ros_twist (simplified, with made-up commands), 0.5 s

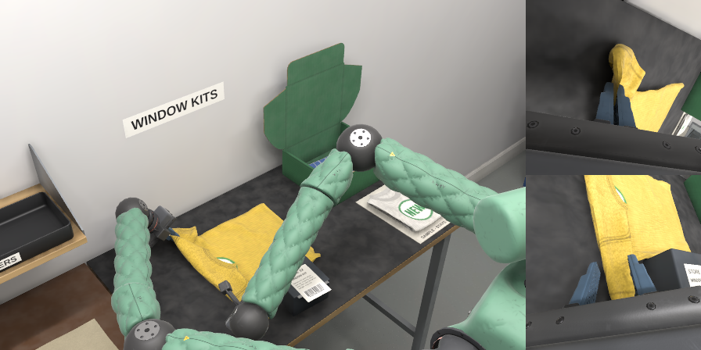R 638 242 57, 67 -43 -60, 1 -81 59, 41. L 1000 236 32, 7 -59 -80, -4 -81 59, 3. Base. Camera -201 833 1223, 63 -50 -59, -63 -78 -2

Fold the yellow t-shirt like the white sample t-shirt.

right_twist: {linear: {x: -0.036, y: 0.026, z: 0.079}, angular: {x: 0.00, y: 0.00, z: 0.00}}
right_gripper: {position: 0.044}
left_twist: {linear: {x: 0.000, y: 0.000, z: 0.000}, angular: {x: 0.00, y: 0.00, z: 0.00}}
left_gripper: {position: 0.000}
cmd_vel: {linear: {x: 0.000, y: 0.000}, angular: {z: 0.000}}
